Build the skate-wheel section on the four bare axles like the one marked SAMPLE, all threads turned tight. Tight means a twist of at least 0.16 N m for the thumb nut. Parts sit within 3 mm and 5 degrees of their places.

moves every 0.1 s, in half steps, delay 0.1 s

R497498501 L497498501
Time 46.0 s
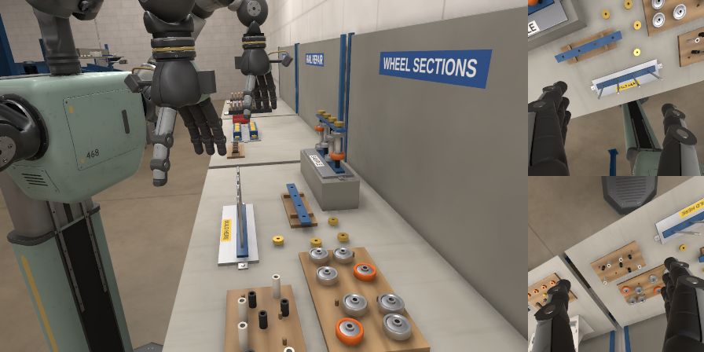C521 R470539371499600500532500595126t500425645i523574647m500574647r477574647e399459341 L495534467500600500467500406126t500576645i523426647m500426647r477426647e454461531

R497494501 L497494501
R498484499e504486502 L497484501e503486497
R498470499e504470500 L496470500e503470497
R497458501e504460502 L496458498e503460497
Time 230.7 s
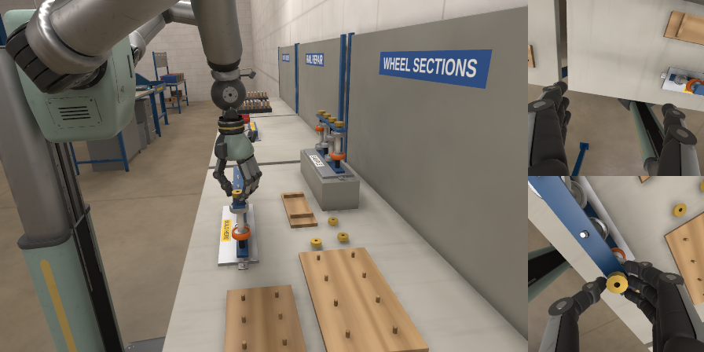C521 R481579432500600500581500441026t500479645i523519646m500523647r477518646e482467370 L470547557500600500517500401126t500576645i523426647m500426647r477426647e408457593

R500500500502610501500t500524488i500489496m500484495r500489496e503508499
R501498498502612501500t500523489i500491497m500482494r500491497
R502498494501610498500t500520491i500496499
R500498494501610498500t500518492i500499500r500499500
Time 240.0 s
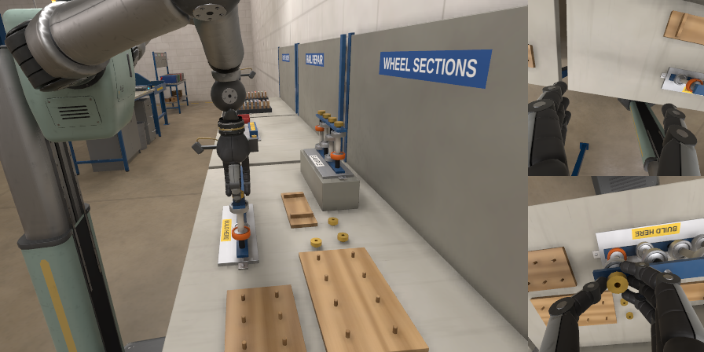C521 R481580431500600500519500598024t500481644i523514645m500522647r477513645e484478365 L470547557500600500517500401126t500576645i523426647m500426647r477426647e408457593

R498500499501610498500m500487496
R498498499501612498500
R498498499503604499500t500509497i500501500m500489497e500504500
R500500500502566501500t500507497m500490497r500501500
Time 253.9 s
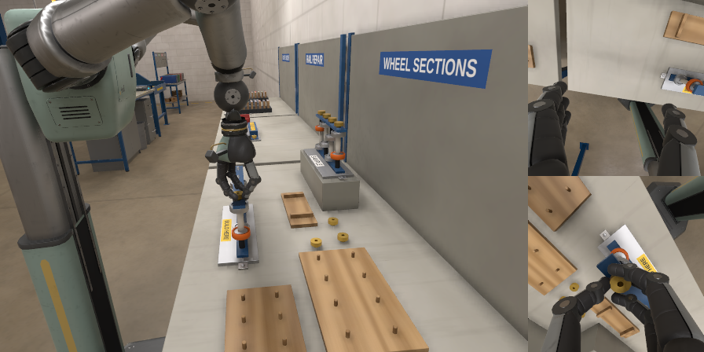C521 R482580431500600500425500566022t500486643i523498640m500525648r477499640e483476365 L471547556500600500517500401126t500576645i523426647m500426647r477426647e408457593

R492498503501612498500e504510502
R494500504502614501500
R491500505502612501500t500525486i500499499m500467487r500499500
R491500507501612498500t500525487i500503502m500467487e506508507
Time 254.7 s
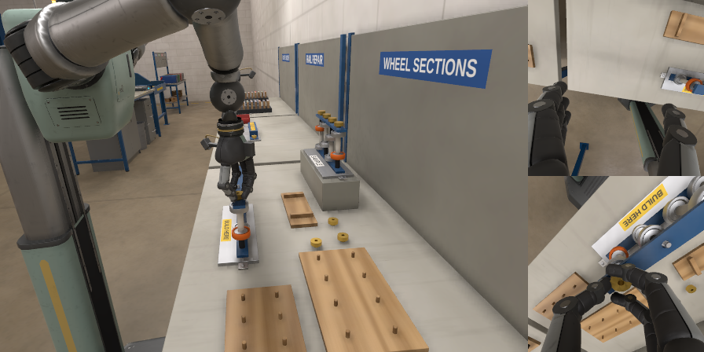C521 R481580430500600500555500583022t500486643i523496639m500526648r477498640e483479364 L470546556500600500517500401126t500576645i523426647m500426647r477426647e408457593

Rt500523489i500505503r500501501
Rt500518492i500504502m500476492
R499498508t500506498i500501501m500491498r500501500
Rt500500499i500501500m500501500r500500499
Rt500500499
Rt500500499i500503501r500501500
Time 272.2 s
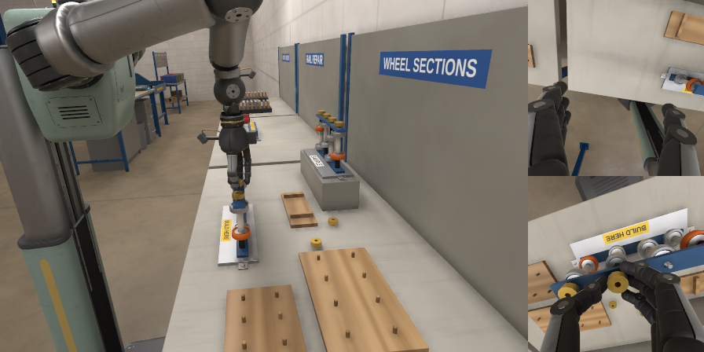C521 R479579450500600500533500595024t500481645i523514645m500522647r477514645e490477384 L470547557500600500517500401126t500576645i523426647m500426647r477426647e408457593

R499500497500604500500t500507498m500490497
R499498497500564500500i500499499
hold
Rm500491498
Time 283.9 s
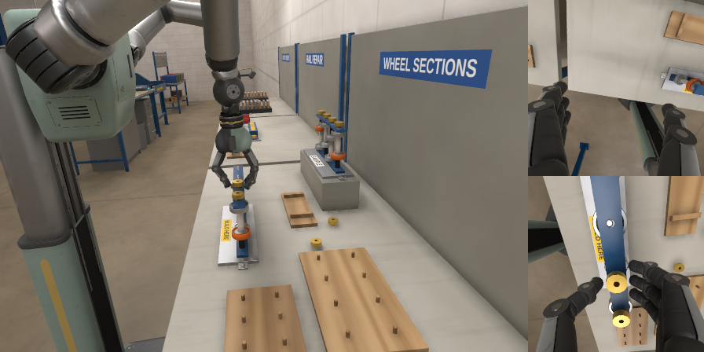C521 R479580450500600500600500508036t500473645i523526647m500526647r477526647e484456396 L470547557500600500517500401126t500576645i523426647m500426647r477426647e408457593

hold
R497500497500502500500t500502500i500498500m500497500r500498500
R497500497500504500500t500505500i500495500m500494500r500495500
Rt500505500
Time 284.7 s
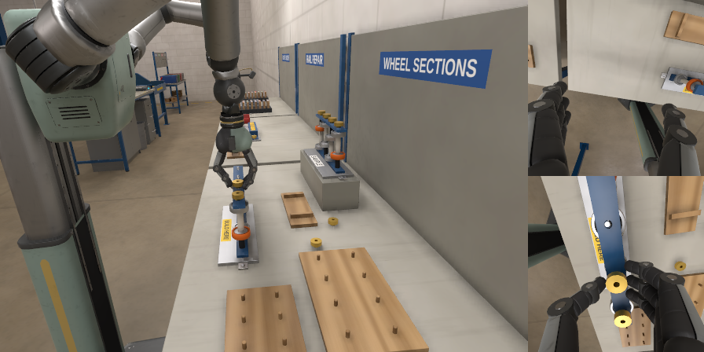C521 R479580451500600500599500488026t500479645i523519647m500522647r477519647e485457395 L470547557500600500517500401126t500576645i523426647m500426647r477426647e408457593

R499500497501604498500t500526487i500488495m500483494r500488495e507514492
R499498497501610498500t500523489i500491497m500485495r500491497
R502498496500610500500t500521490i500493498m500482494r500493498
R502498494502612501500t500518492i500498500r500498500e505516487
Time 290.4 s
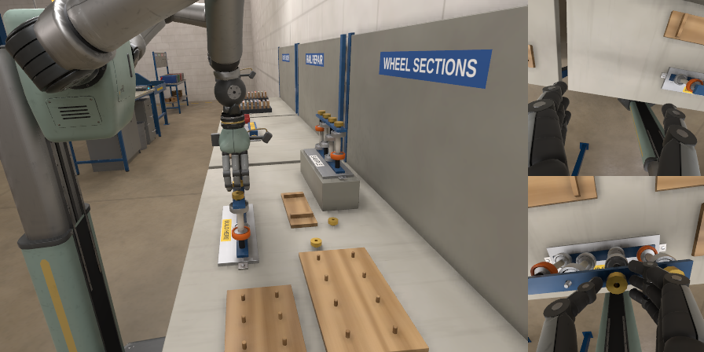C521 R480580451500600500525500403037t500472645i523526646m500527647r477526646e487462392 L470547557500600500517500401126t500576645i523426647m500426647r477426647e408457593

R497500497500390500500
R497498497500390500500e494482510
R497498497500396500500
R497498497500436500500
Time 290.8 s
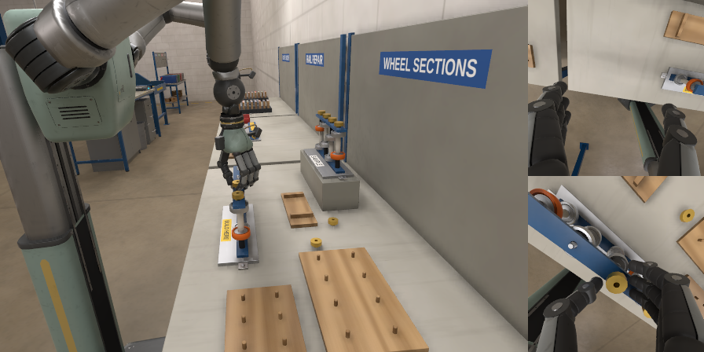C521 R480580451500600500588500453037t500472645i523526646m500527647r477526646e485458394 L470546557500600500517500401126t500576645i523426647m500426647r477426647e408457593

R497500497500476500500
hold
hold
R498498499500502500500t500503499i500499500m500498500r500499500
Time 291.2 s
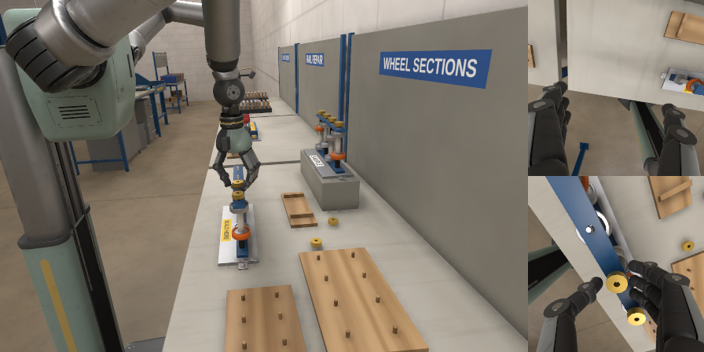C521 R479580450500600500596500471037t500472645i523526646m500527647r477526646e485458394 L470547557500600500517500401126t500576645i523426647m500426647r477426647e408457593

R498498499500504500500t500507499i500495500m500494500r500495500
R498498499500504500500t500510500i500492500m500491500r500492500
R496498498500508500500t500511500i500489500m500489500r500489500
R496500498500536500500t500503499i500499500m500498499r500499500
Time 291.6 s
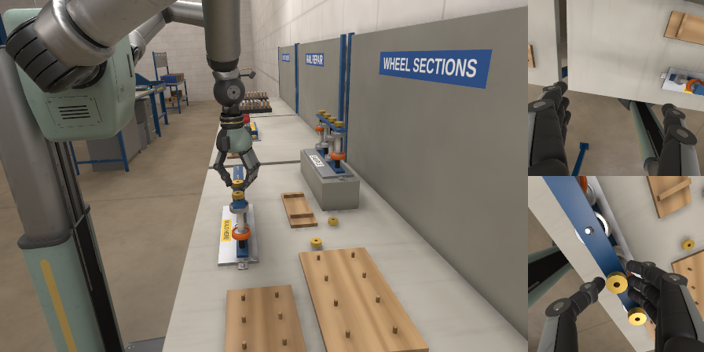C521 R479580451500600500595500468027t500478645i523520646m500522647r477521646e485458395 L470547557500600500517500401126t500576645i523426647m500426647r477426647e408457593

R499500497500566500500t500513494i500496498m500492496r500496498
R501500498503592499500t500524487i500492495m500484493r500492495e505514493
R501500498503610499500t500529484i500488494m500481492r500488494
R502498496500618500500t500526486i500491496m500481493r500491496
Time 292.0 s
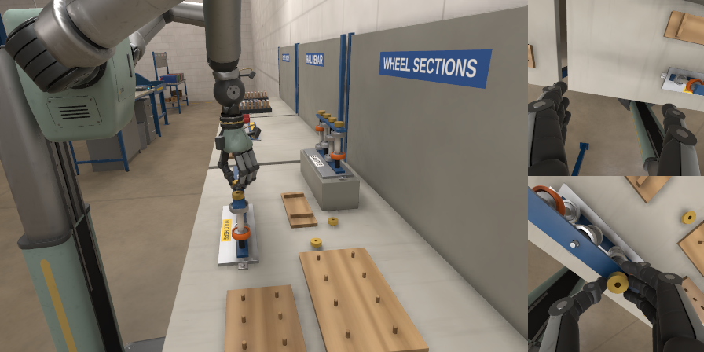C521 R479580451500600500564500423023t500482644i523513644m500523647r477513643e486461393 L470547557500600500517500401126t500576645i523426647m500426647r477426647e408457593

R502496494500618500500t500526486i500493498m500476492r500493498e505514489
R503496493500618500500t500525487m500475492
R501496492503618499500i500497500r500497500
R499496491503618499500t500525487i500498500m500473491r500498500e504516484
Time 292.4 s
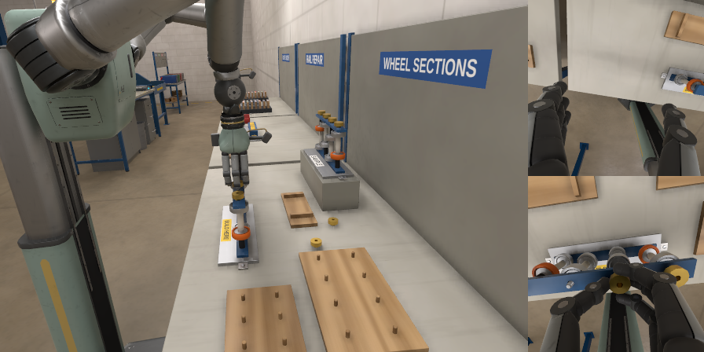C521 R480580452500600500481500402023t500484643i523505641m500525647r477505641e488465391 L470547557500600500517500401126t500576645i523426647m500426647r477426647e408457593

R499498491502618501500i500498500e504516491
R497498490500620500500m500472491r500498500e505514487
R497498492500618500500t500526487e505516487
R495498491500618500500i500499500m500472490
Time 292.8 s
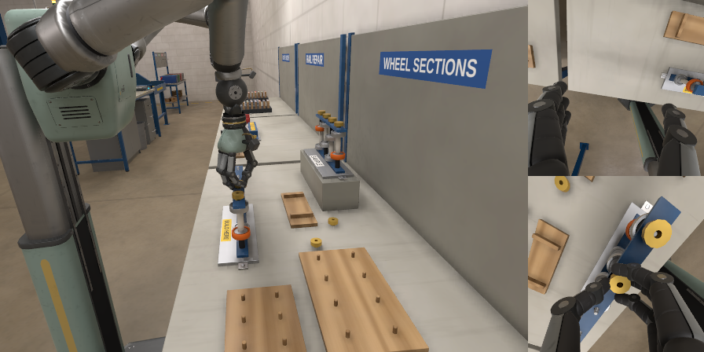C521 R481580451500600500411500454022t500485643i523503641m500524647r477503641e489468389 L470547557500600500517500401126t500576645i523426647m500426647r477426647e408457593

R494498493503618499500
R492498494503618499500e503518493
R492498494500618500500e503510493
R493498497500618500500e504516495
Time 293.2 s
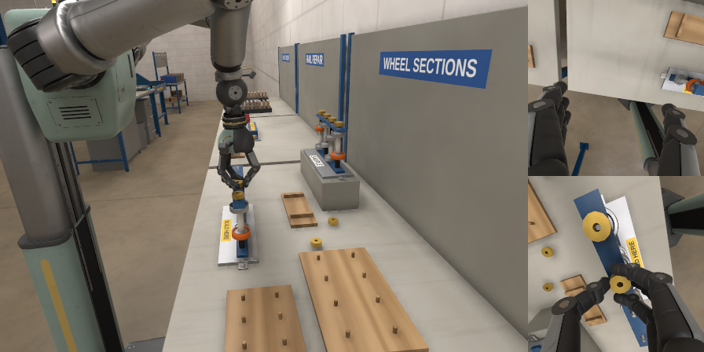C521 R481580450500600500408500540023t500484644i523502641m500525647r477502641e489472386 L470547556500600500517500401126t500576645i523426647m500426647r477426647e408457593

R494498500501618498500t500527486i500499500m500468489r500498500e505518493
R493500501503620499500
R493500501503620499500t500524488m500469489r500499500
R490500503502620501500e503512499
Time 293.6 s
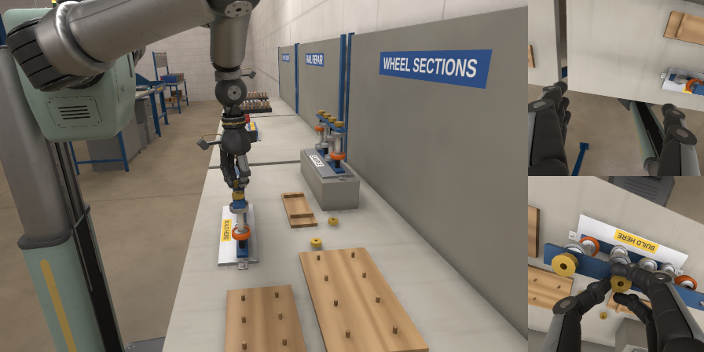C521 R481580449500600500473500596023t500486643i523500640m500526648r477501641e490476384 L470547556500600500517500401126t500576645i523426647m500426647r477426647e408457593

R493500506500612500500t500521489i500505502m500472490r500502500
R498500506500572500500t500518491i500504502m500474491r500503501
Rt500517492m500475493r500504502
Rm500470490
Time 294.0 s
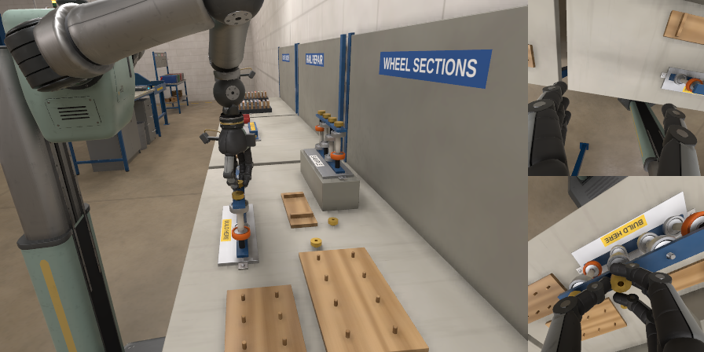C521 R479580449499600500536500593023t500486644i523502641m500526648r477503641e490478383 L470546556500600500517500401126t500576645i523426647m500426647r477426647e408457593

Rt500519491i500501501m500470489r500501500
Rt500515494m500477493
R498498506t500505498i500501500m500492498
Rt500500499i500501500m500501500
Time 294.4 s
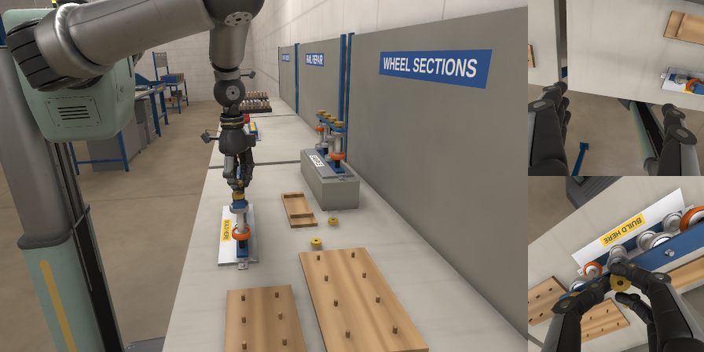C521 R480580449500600500536500593024t500485644i523501641m500526648r477504642e490477383 L470547556500600500517500401126t500576645i523426647m500426647r477426647e408457593

Rt500500499r500501501
R498498504t500500499i500503501m500501500
R498496504m500501500r500502501
R499488502t500499500i500506501m500503500r500504500
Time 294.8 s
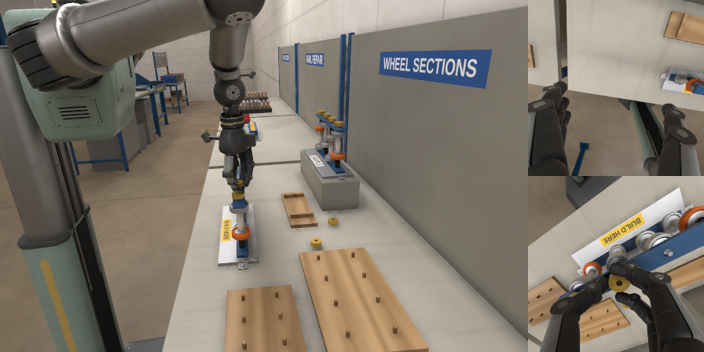C521 R480580450499600500537500593028t500482644i523501640m500527648r477505642e490477384 L470547557500600500517500401126t500576645i523426647m500426647r477426647e408457593

R506462502501498498500t500494500i500516503m500505499r500512502e491470501
R519444506501490498500t500489500i500526505m500507499r500518503e483442504
R547470511500456500500t500486501i500524505m500508499r500520504e488456513
R574512515499424502500t500486500i500519503m500509499r500519502e502490522
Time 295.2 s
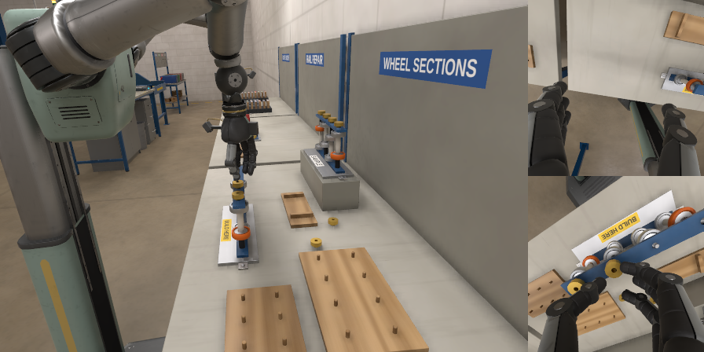C521 R485572451500600500523500597043t500473645i523523645m500534647r477521645e488469384 L470546557500600500517500401126t500576645i523426647m500426647r477426647e408457593

R583536514499406502500t500490500i500511501r500514501e512522529
R575542513500402500500t500494500m500503499
R565542511501398498500i500504500m500500499
R556538510501394498500m500498500
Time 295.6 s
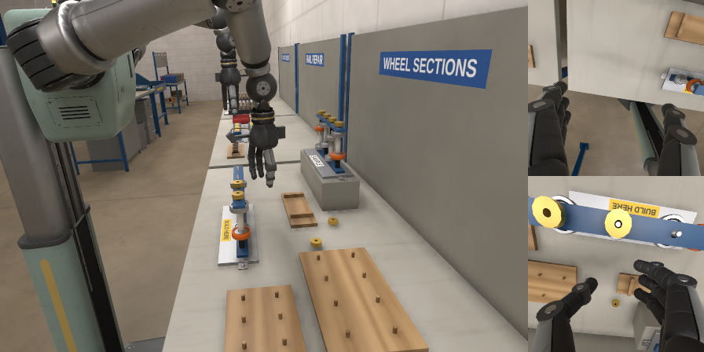C521 R502581455499600500452499588058t500464645i523534646m500539646r477534646e490473391 L471547557500600500517500401126t500576645i523426647m500426647r477426647e408457593

R550534510501394498500m500497500e505502541
R548532509501394498500m500497500e503498545
R550532510501394498500m500497500e504502549
R548534509501396498500
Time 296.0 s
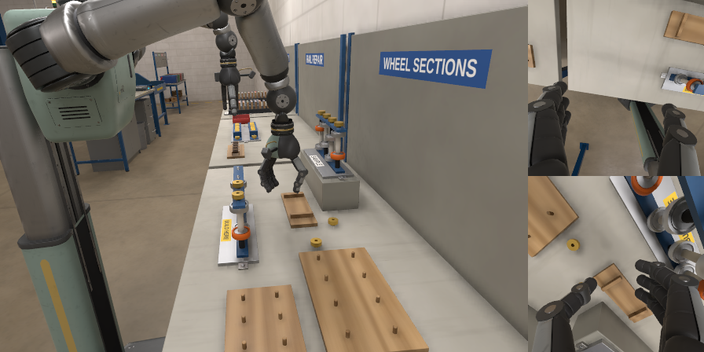C521 R513589458499600500404499528055t500464645i523535646m500536646r477534646e491473400 L470546557500600500517500401126t500576645i523426647m500426647r477426647e408457593

R551534508501396498500
R551532508500398500500e506528539
R554532511500400500500e506536544
R556536510501400498500e504534549
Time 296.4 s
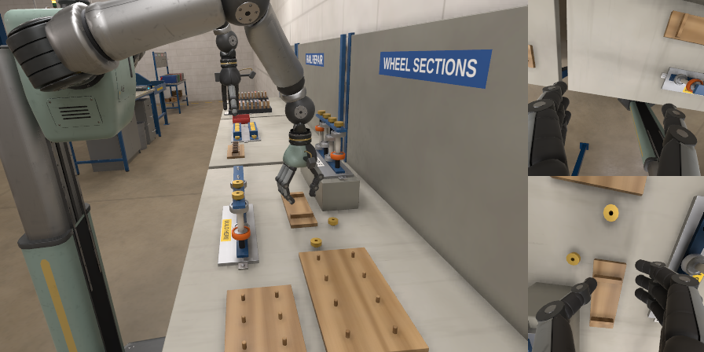C521 R525597460499600500412499453054t500464645i523535646m500535646r477534646e492478409 L470547557500600500517500401126t500576645i523426647m500426647r477426647e408457593

R566538512501400498500e502548557
R578544515501400498500e500564563
R576542516501416498500e496578563
R564532513501442498500e495576554
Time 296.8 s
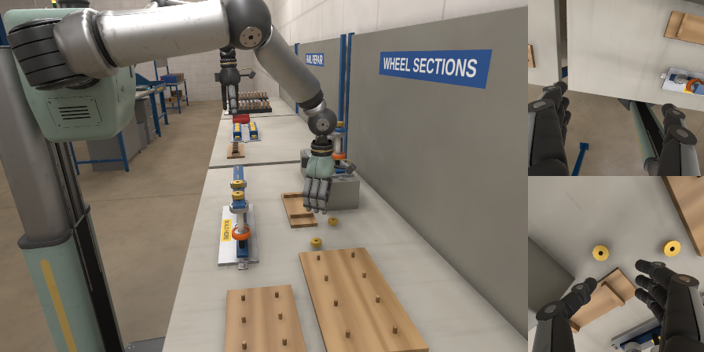C521 R542606464499600500464500407054t500464645i523535646m500535646r477534646e492490422 L470547557500600500517500401126t500576645i523426647m500426647r477426647e408457593

R539520505501470498500e494558536
R515508500501488498500
hold
hold
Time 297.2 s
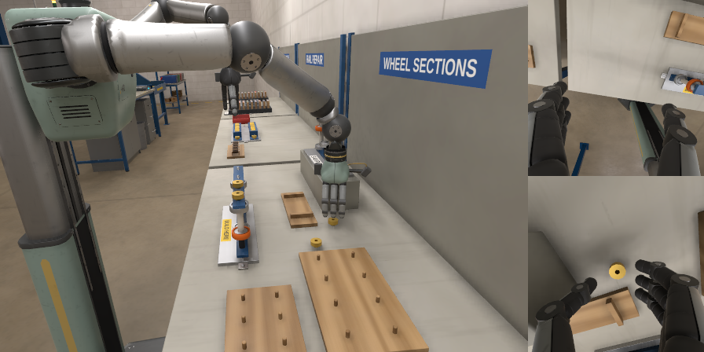C521 R547609465500600500478500403054t500464645i523535646m500535646r477534646e491497426 L470547557500600500517500401126t500576645i523426647m500426647r477426647e408457593

hold
R499498497
R499502497t500502500i500499500m500498500r500499500
R497522497t500505500i500495500m500495500r500495500
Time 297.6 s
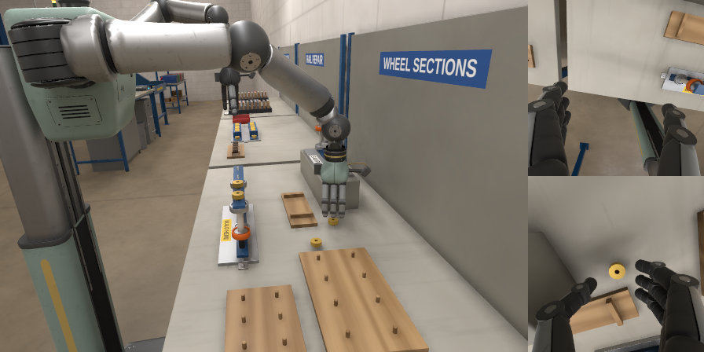C521 R548609465500600500477500403054t500464645i523535646m500535646r477534646e491497426 L470547557500600500517500401126t500576645i523426647m500426647r477426647e408457593

R495540496t500509500i500492500m500492500r500492500e497552514
R495540496t500511500i500489500m500489500r500489500e495558513
R497530497t500512500i500489500m500488500r500489500e494548515
R496516498t500505500i500497500m500497500r500497500e495534513
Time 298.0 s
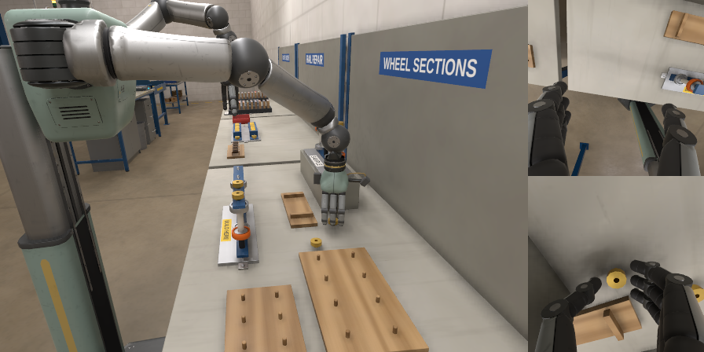C521 R547617465500600500477500403033t500474645i523525646m500524647r477524646e490507428 L470547557500600500517500401126t500576645i523426647m500426647r477426647e408457593

R494508498t500509497i500496499m500496499r500496499
R497502497t500520492i500490497m500490497r500490497
R497500497t500529486i500484495m500483495r500484495
Rt500527486i500485495m500482494r500485495
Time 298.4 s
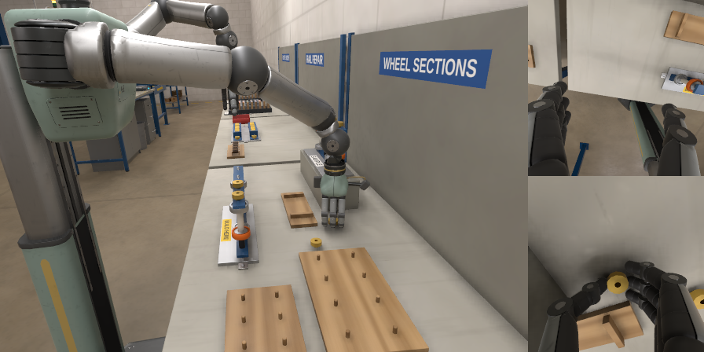C521 R547619465500600500477500403022t500485642i523515644m500524647r477515644e490509428 L470547557500600500517500401126t500576645i523426647m500426647r477426647e408457593

Rt500523489i500489497m500476492r500489497
R497494497t500516493i500495499m500471490r500495499
R497490497t500511496i500499501m500475493r500499501
R497476497t500507498i500502502m500476493r500502502e503500499
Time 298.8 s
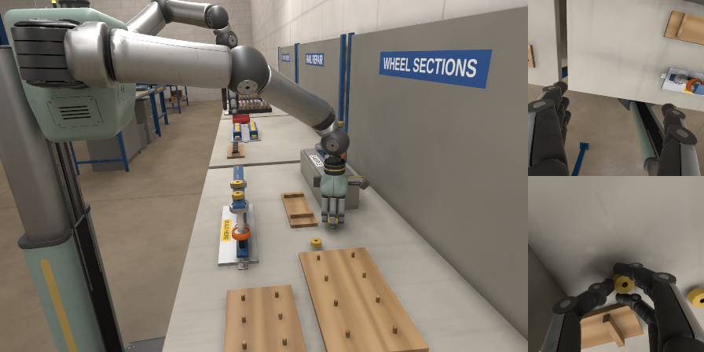C521 R547618465500600500477500403021t500490640i523506641m500529648r477505641e490508428 L470547557500600500517500401126t500576645i523426647m500426647r477426647e408457593

R491462496500498500500t500503500i500505502m500479494r500505502e505490487
R470444494499488502500t500500501i500506502m500482495r500506502e511466461
R447430498500476500500t500499501i500507502m500485496r500507502
R431428500500460500500t500499501i500506503m500488497r500506503
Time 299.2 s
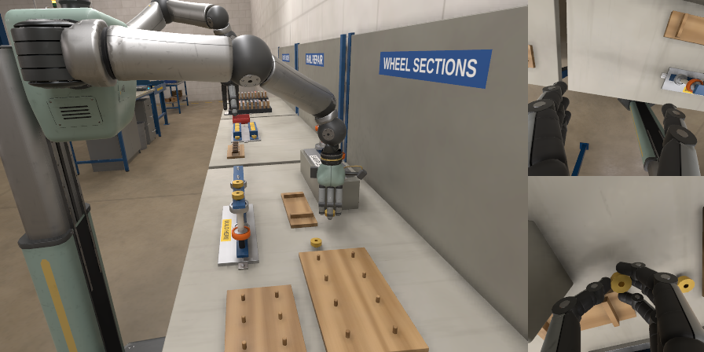C521 R542607465500600500486500401023t500484644i523511644m500525647r477511644e493500418 L470547557500600500517500401126t500576645i523426647m500426647r477426647e408457593

R420434500500446500500t500499500i500505502r500505502
R417442503500432500500i500504501m500492498r500504501
R414444504499422502500t500501500i500503501r500503501
R413446501499414502500
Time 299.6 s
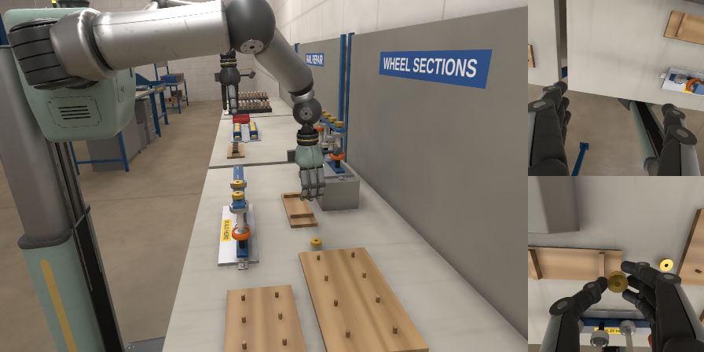C521 R524594466501600500535500406024t500480645i523517646m500522647r477516646e493484408 L470547557500600500517500401126t500576645i523426647m500426647r477426647e408457593

R414448499499410502500t500505498i500499500m500492498r500499500
R413450501499408502500t500507498
R413452501499410502500
R411452500499416502500t500505498
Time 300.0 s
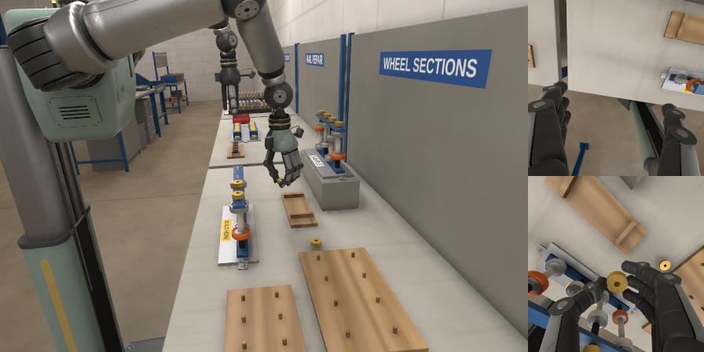C521 R505583466500600500587500450024t500480645i523516646m500522647r477516646e490470404 L470547557500600500517500401126t500576645i523426647m500426647r477426647e408457593

R409454501500424500500t500504499i500501500m500493498
R410458502500436500500t500503499r500501500
R415464502499448502500m500494498
R428476501499466502500t500503499
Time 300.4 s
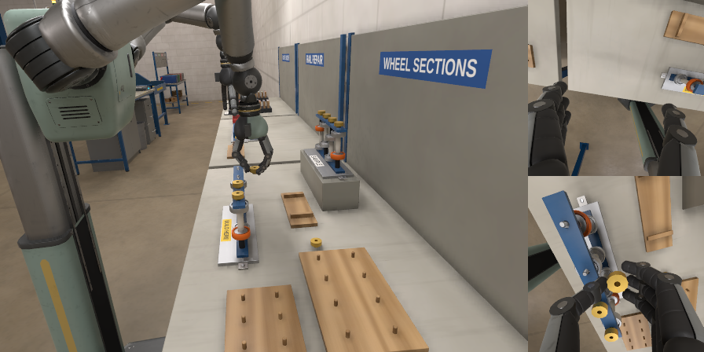C521 R486574467501600500600499497024t500480645i523517646m500522647r477516646e487460404 L470547557500600500517500401126t500576645i523426647m500426647r477426647e408457593

R442486500499480502500m500493498
R468494498500490500500t500505499
R490498498t500506498i500499500m500492498r500499500
hold
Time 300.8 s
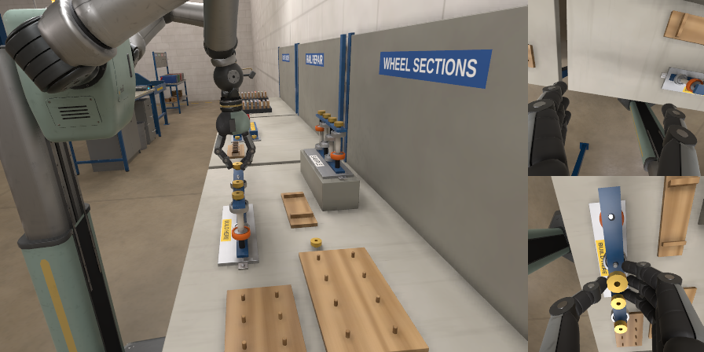C521 R478572467501600500600499508024t500480645i523517646m500522647r477516646e486458405 L470547557500600500517500401126t500576645i523426647m500426647r477426647e408457593

R499498497501502503500
Rt500505499m500493498
Rt500504499
R498502499t500503499i500501500r500501500
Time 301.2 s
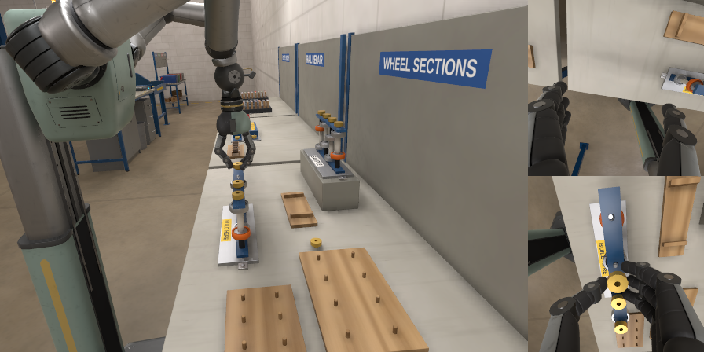C521 R479572467499600500600500507024t500480645i523516646m500522647r477515646e486459405 L470547557500600500517500401126t500576645i523426647m500426647r477426647e408457593

R494514508499500497500m500494498
R492526514t500502499e503512534
R494524510r500501500
R497516503501500498500t500504499m500493498
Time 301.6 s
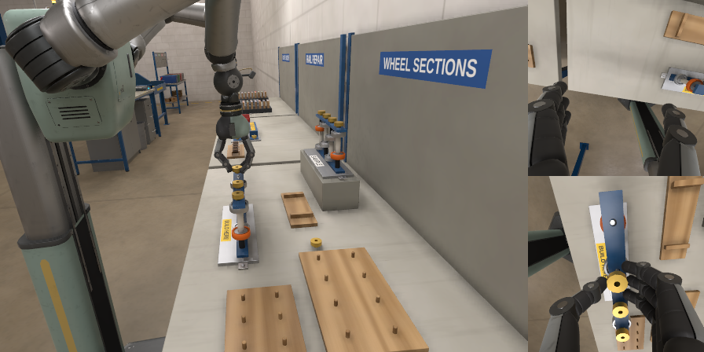C521 R478577470501600499600499507024t500479645i523517646m500521647r477516646e486461410 L470547557500600500517500401126t500576645i523426647m500426647r477426647e408457593

R497512497t500507498i500499500r500499500
R498508495t500509497i500498499m500492498r500498499
R497502497500506500500
R499500497500516500500t500506498i500499500m500492498r500499500
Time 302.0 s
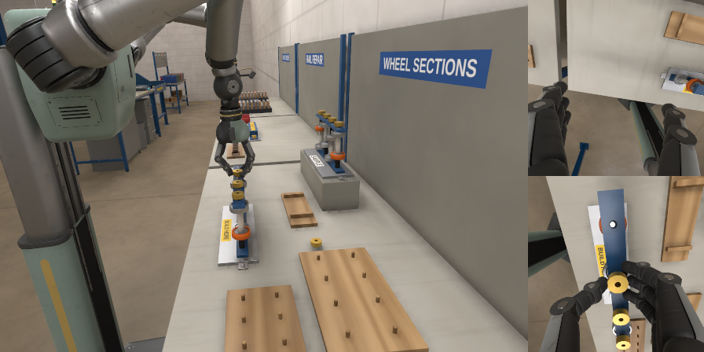C521 R478579470501600500600499505023t500481644i523516645m500522647r477515645e487462410 L470547557500600500517500401126t500576645i523426647m500426647r477426647e408457593

R499500497500540500500t500505499
R499500497502568501500t500504499
R501502498502592501500
R501500498500610500500t500503499i500501500m500493498r500501500
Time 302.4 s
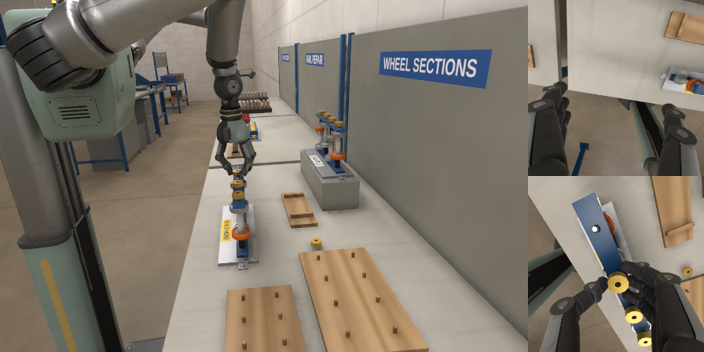C521 R478579470500600500591499459024t500481645i523516646m500522647r477515646e488466409 L470547557500600500517500401126t500576645i523426647m500426647r477426647e408457593

R501500498500616500500t500502499e508520497
R501500498501618498500i500502500
R499500497501618498500i500501500m500493498
R499500497502618501500t500506499i500499500m500492498r500499500
